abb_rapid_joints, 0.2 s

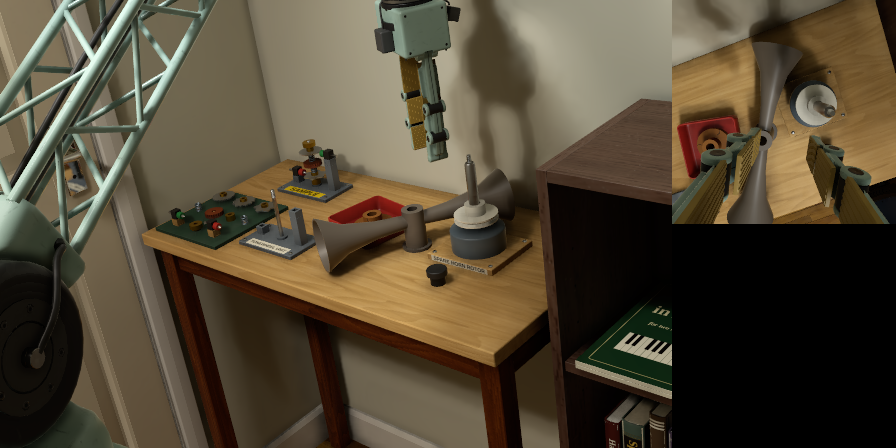R joints -20 59 61 0 60 -132, 978 341 209, 0 0 -100, -48 -88 0, 61. Torso joints 221. Camera -179 -688 794, 60 68 -42, 68 -71 -17
MoveAbsJ [-19.8,58.9,61.4,-0.1,59.8,-131.8], vmax, fine, tool0;
g_MoveTo 60.5;
Set_torso [220.8];

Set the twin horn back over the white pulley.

MoveAbsJ [-21.5,61.1,61.9,0.0,56.8,-129.1], vmax, fine, tool0;
